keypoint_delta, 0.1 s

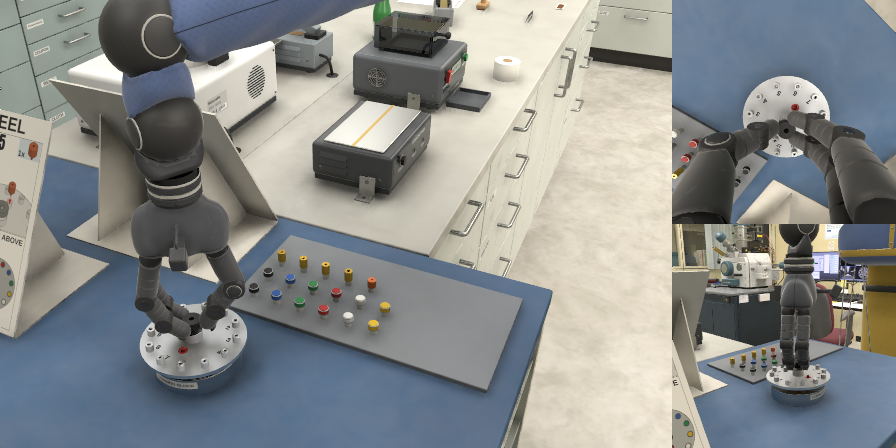R -179 576 669, 0 100 0, -99 0 -10, 10, tips 0 -17 176, 15 14 177, -15 17 179. Base. Camera 659, 0 55 84, 100 0 0

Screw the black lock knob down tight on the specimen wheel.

R499500498490500494510500509t500518492i500488494m500484494 B500500500
